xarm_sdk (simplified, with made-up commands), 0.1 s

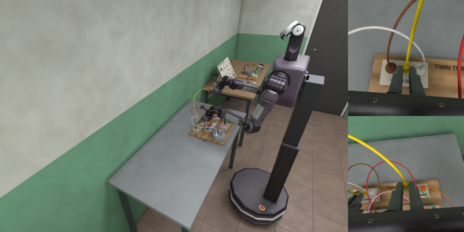R 597 -65 278, 61 4 -79, 6 -100 0, 11. L 597 127 102, 61 5 -79, 7 -100 -1, 11. Base. Camera -34 1364 1095, 49 -67 -56, -82 -57 -4
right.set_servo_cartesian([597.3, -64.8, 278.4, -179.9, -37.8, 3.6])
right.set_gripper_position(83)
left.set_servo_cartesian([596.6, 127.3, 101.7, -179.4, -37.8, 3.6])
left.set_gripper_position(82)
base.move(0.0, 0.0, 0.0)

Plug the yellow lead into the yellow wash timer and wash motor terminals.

right.set_servo_cartesian([596.7, -65.2, 278.5, -179.8, -37.9, 3.5])
right.set_gripper_position(0)
left.set_servo_cartesian([601.6, 127.9, 98.7, -179.4, -37.9, 3.5])
left.set_gripper_position(0)
base.move(0.1, 0.1, 0.0)
